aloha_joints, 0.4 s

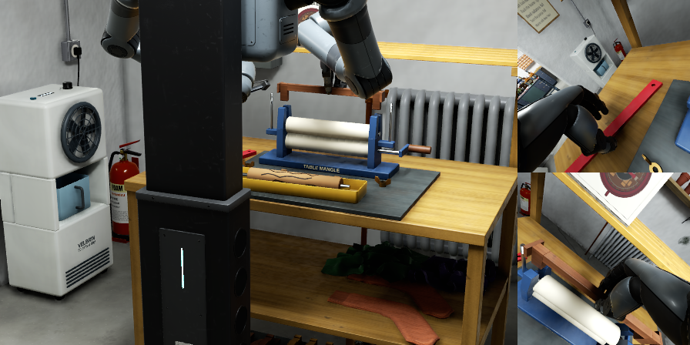R joints 33 14 -37 88 7 -78 46, 638 -44 246, -2 1 -100, 100 1 -2, 9, tips 17 34 123, 25 59 124, 6 59 124, -14 59 121. L joints 36 44 -71 91 20 -88 126, 549 248 103, 0 1 -100, -46 -89 -1, 44, tips 17 -16 124, 26 -77 125, 6 -77 125, -15 -77 121. Torso joints 843. Base. Camera -1504 -742 673, 88 38 -29, 39 -92 0
[0.622, 0.774, -1.240, 1.593, 0.354, -1.536, 2.204, 0.46, 0.017, -0.016, 0.124, 0.026, -0.077, 0.125, 0.006, -0.077, 0.125, -0.015, -0.077, 0.121, 0.578, 0.244, -0.650, 1.537, 0.119, -1.358, 0.801, 0.09, 0.017, 0.034, 0.123, 0.025, 0.059, 0.124, 0.006, 0.059, 0.124, -0.014, 0.059, 0.121, 0.843, 0.000, 0.000, 0.000]

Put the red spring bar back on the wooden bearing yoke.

[0.567, 0.708, -1.234, 1.396, 0.361, -1.479, 2.333, 0.46, 0.017, -0.016, 0.124, 0.026, -0.077, 0.125, 0.006, -0.077, 0.125, -0.015, -0.078, 0.121, 0.565, 0.240, -0.660, 1.517, 0.108, -1.327, 0.809, 0.00, 0.019, 0.059, 0.112, 0.024, 0.045, 0.118, 0.006, 0.047, 0.118, -0.014, 0.057, 0.121, 0.843, 0.000, 0.000, 0.000]
